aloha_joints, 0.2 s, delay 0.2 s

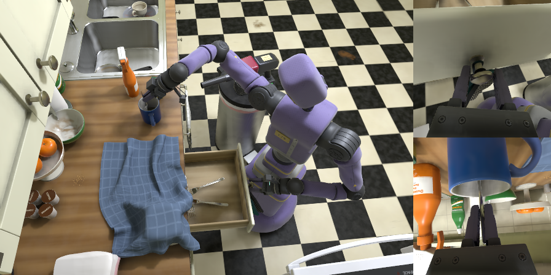R joints 36 109 -13 100 -107 73 -127, 354 -491 314, 50 -52 -69, 72 69 0, 6. L joints 3 39 -44 130 -145 33 -14, 264 -24 31, 40 -80 -44, -89 -45 0, 32. Torso joints 258. Camera 740 98 1155, -41 -31 -86, -64 77 2
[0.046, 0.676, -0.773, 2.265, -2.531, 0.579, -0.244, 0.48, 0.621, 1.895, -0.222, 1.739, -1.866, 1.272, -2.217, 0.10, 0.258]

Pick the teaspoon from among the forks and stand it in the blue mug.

[0.044, 0.675, -0.772, 2.265, -2.534, 0.579, -0.244, 0.00, 0.700, 1.877, -0.355, 1.787, -1.915, 1.235, -2.170, 0.30, 0.258]
